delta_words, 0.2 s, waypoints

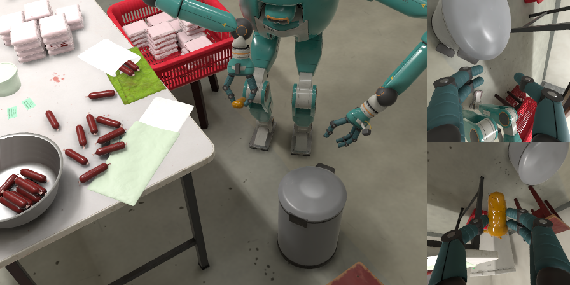R -5 1125 1204, -7 89 -45, 96 -7 -28, 28, tips 0 -24 145, 12 19 146, -12 21 147. L 323 1331 1197, -68 72 -11, -72 -69 -6, 53, tips 0 36 145, 12 -34 146, -12 -34 146. Camera 1848, -6 74 67, 100 8 0

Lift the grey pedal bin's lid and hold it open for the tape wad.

R right 27 down 62 tipnear 1 ccw 2 tipleft 1 close 15t500513496i500491497m500489496 L right 18 down 68 away 8 ccw 3 tipleft 9 open 1t500500500i500500500m500500500
